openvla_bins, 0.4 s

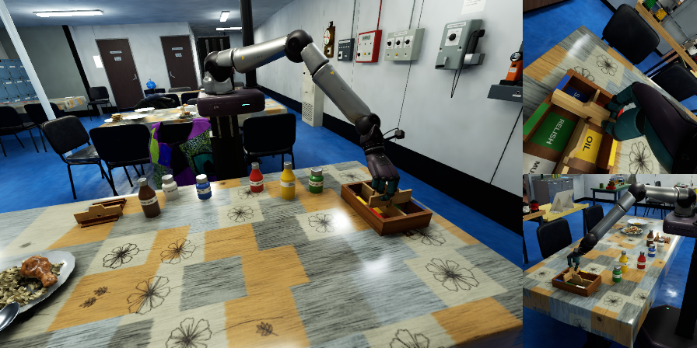R 393 69 750, 8 90 43, 14 42 -90, 3, tips 15 36 124, 23 53 126, 7 55 125, -10 43 56, -22 41 51. Base. Camera 1256, -6 -89 -44

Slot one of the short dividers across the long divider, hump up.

129 142 135 128 128 128 0 128 128 128 128 128 128 128 128 128 128 128 128 128 128 128 128 128 128
